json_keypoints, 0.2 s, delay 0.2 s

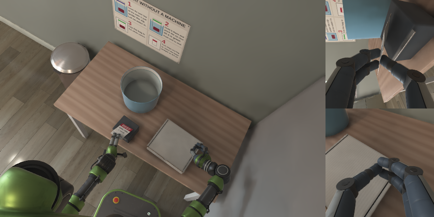R 561 -217 167, 71 34 -62, 43 -90 0, 0, tips 0 -4 145, 12 5 146, -12 4 147. L 452 222 132, 92 18 -34, -34 -6 -94, 0, tips 0 7 145, 12 -6 147, -12 -6 146. Base. Camera 129 -21 1481, 40 4 -92, 35 -93 11
{"right": {"points": [475.4, -258.1, 240.8, 556.3, -208.4, 166.8, 565.0, -226.4, 166.9], "thumb": [0.0, -4.4, 144.9], "index": [11.5, 5.0, 146.3], "middle": [-11.5, 4.0, 146.5]}, "left": {"points": [341.0, 200.4, 173.0, 448.2, 221.6, 122.6, 455.0, 222.9, 141.4], "thumb": [0.0, 6.8, 144.7], "index": [11.5, -5.8, 146.6], "middle": [-11.5, -5.8, 146.5]}, "base": [0.0, 0.0, 0.000]}

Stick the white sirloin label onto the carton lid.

{"right": {"points": [476.0, -258.1, 240.7, 556.9, -208.4, 166.6, 565.6, -226.5, 166.7], "thumb": [0.0, -2.4, 144.8], "index": [11.5, 3.7, 145.8], "middle": [-11.5, 1.9, 145.9]}, "left": {"points": [356.4, 133.3, 197.9, 463.8, 154.6, 147.8, 470.5, 155.9, 166.6], "thumb": [0.0, -2.1, 141.0], "index": [11.5, 0.6, 142.7], "middle": [-11.5, 2.6, 142.7]}, "base": [0.1, 0.1, 0.000]}
